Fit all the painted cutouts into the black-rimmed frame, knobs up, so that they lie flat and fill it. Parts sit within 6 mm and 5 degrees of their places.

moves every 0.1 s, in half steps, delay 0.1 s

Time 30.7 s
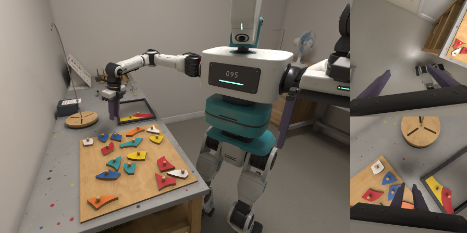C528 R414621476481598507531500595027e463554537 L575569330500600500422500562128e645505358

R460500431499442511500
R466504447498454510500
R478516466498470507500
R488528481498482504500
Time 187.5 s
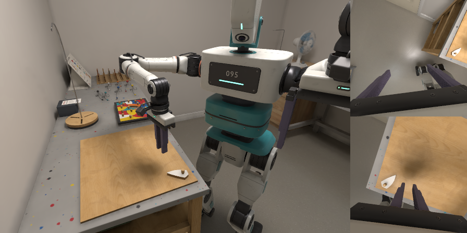C528 R488622405499600501436499577027e446548471 L575569330500600500422500562128e645505358

R582500435499458499500e535496410
R565506453499466499500e534502430
R543516470497478500500
R524528482497488500500
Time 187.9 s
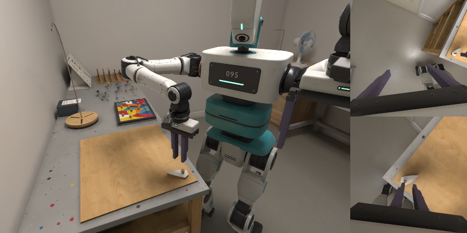C528 R505623393500600501416499555027e454547449 L575569330500600500422500562128e645505358

R509532492
R501530499
R500522500
R499512499
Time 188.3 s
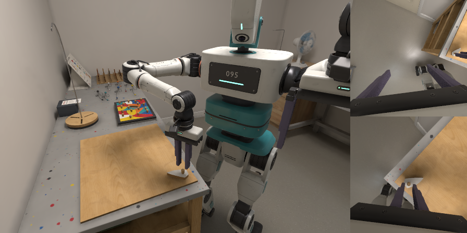C528 R507629391500600500415500552027e456551446 L575569330500600500422500562128e645505358

hold
R500502500
hold
hold
R500510500
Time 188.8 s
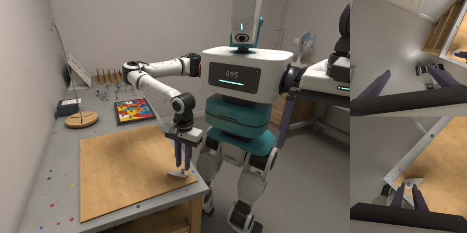C528 R506630391500600500415500552027e456552446 L575569330500600500422500562128e645505358

R499522501
R500528503
R500528500
R500520500
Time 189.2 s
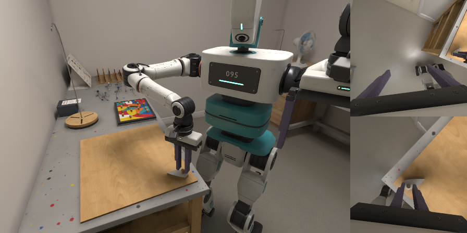C528 R506635392500600500415500552027e456554446 L575569330500600500422500562128e645505358

R500512500
hold
hold
R500500500500500500474
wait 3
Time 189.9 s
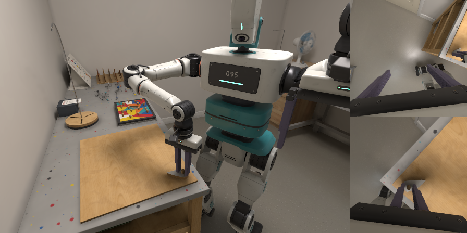C528 R506637392500600500415500552027e456556446 L575569330500600500422500562128e645505358

hold
hold
hold
hold
R500486500
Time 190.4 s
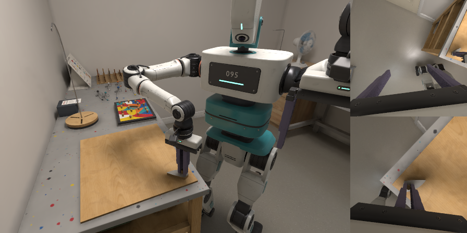C528 R506637392500600500415500552013e456556446 L575569330500600500422500562128e645505358

R500470500
R497448503
R491434508
R469438520501502499500
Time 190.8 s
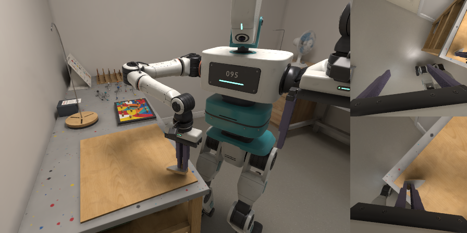C528 R506629392500600500415500552013e456553446 L575569330500600500422500562128e645505358

R446452535501504499500
R420472555500506500500
R402490574500506500500
R395498586503508500500e466500630
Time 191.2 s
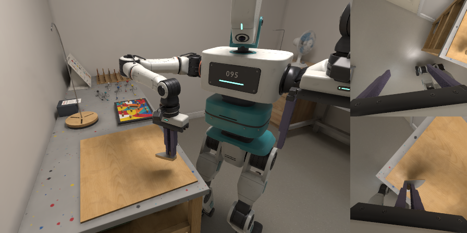C528 R492620401500600499417501555013e450548459 L575569330500600500422500562128e645505358

R394500592503510500500e480502631
R398500596501510501500e492504636
R402500601501508501500e505510635
R408500607501508501500e519508633
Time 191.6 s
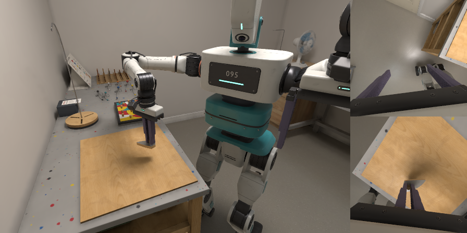C528 R470620421500600499421501561013e445549489 L575569330500600500422500562128e645505358

R412502611503508500500
R418500616503508500500
R424500619501510501500
R432500622501510501500
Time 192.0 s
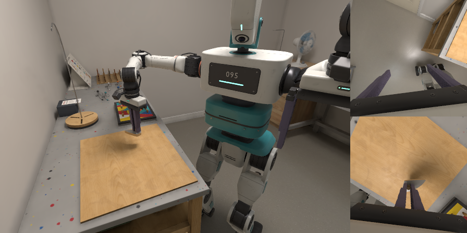C528 R451620446501600499424501565013e451552518 L575569330500600500422500562128e645506358

R437500628501508501500
R444500630503508500500
R451500632503510500500
R458500634501510501500
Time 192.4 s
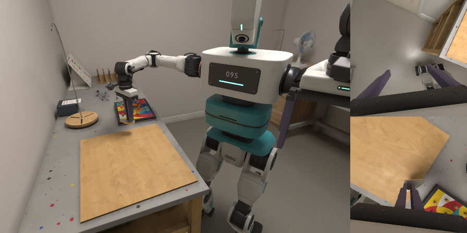C528 R438620473501600499429501570013e466556541 L575569330500600500422500562128e645506358

R465500638501508501500e578516557
R474500639503508500500e575518548
R479500639503510500500e573514540
R485500639501510501500e569506532
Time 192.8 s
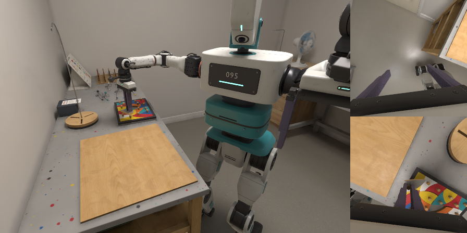C528 R431620503500600500434501575013e484559554 L575569330500600500422500562128e645506358

R492500638501508501500e568508528
R498500633503508500500e556506520
R502502622503508500500e549502516
R504512601503506500500e536500511
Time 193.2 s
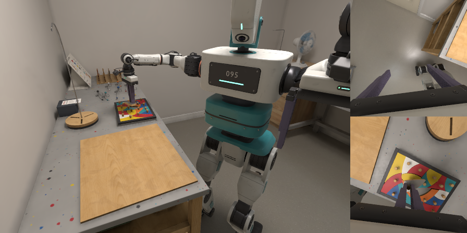C528 R430620533500600499439501579013e498561560 L575569330500600500422500562128e645505358

R504520577501504501500e528502507
R503526548500504500500e517504504
R503526524e506508500
R500520508e503504500
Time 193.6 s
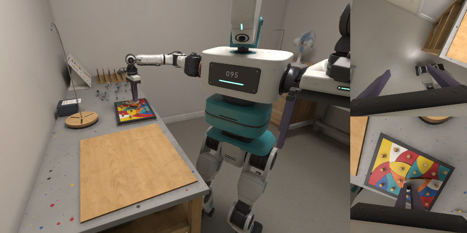C528 R431625548500600499442501581013e504561562 L575569330500600500422500562128e645505358

R500512500e500502500
R500506500
hold
R500500500
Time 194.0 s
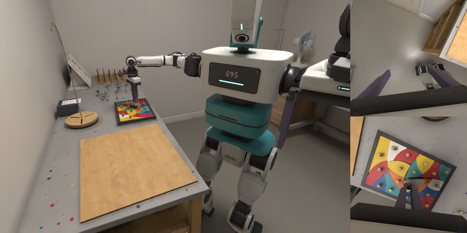C528 R431627548500600500442500581013e505562562 L575569330500600500422500562128e645505358

hold
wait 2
R500506500
R500514500
R499520499
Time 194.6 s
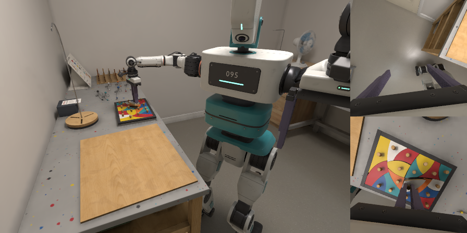C528 R431628548500600500442500581013e505562562 L575569330500600500422500562128e645505358

R501522499
R500522500501498501500
R500522500
R499518499500500500500
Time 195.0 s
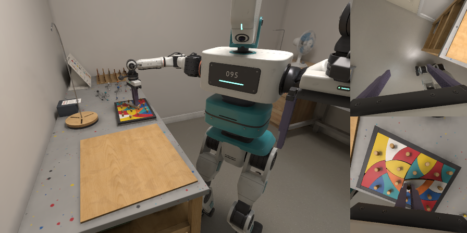C528 R431633548500600500441500581013e505563562 L575569330500600500422500562128e645505358

R500514500
R500510500
R500506500
hold
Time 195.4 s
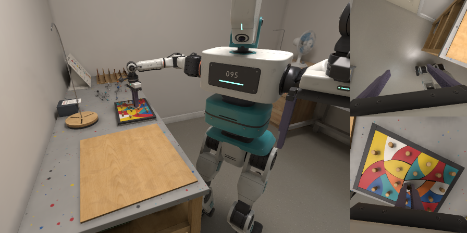C528 R431636548500600500441500581013e505563562 L575569330500600500422500562128e645505358

hold
R500500500500500500514
hold
hold
hold
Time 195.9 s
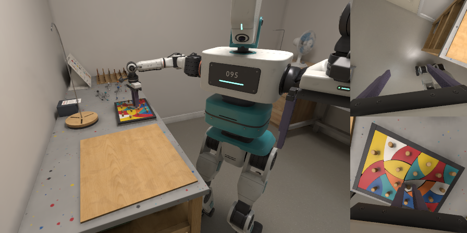C528 R431636548500600500441500581027e505563562 L575569330500600500422500562128e645505358

hold
hold
R501486499
R501470499e500498500
R500448500e504494502
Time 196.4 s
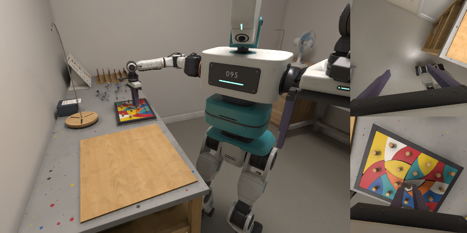C528 R431634548500600500441500581027e505563562 L575569330500600500422500562128e645505358

R501430501e499486501
R507420502e499482501
R511420503500500500540e503470503
R517422507500500500540e510460505
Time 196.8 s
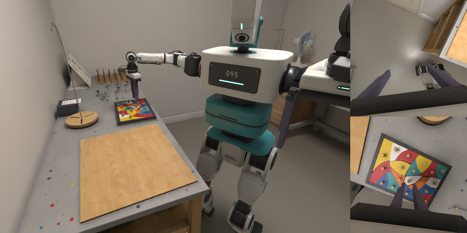C528 R432618548500600500441500581027e505561562 L575569330500600500422500562128e645505358

R521422508500500500540e514450504 Le500502500
R522434507499500499540e515456502 Le501500501
R522452507500500497524e514464501
R517472507e514472501
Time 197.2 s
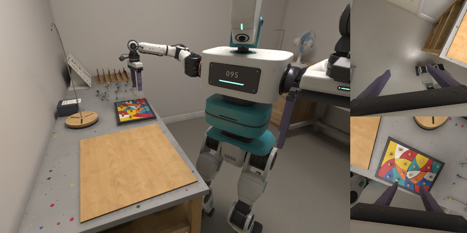C528 R436603550500600500441500581080e508551563 L575569330500600500422500562128e645505358

R512488505500500500500e514480501
R510498505e511488501
R507502502
R503500500
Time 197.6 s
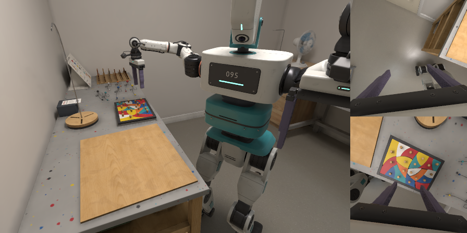C528 R439600551500600500441500581080e511547563 L575569330500600500422500562128e645506358

hold
hold
hold
hold
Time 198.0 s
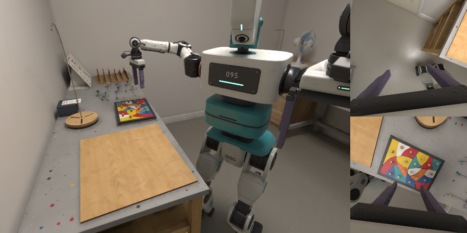C528 R439600551500600500441500581080e512547563 L575569330500600500422500562128e645506358

hold
hold
hold
hold
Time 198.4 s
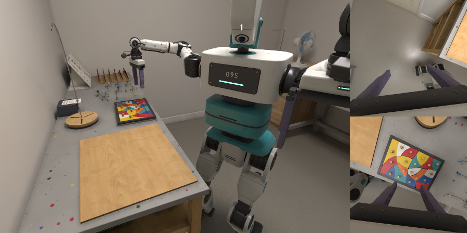C528 R439600551500600500441500581080e512547563 L575569330500600500422500562128e645506358

done
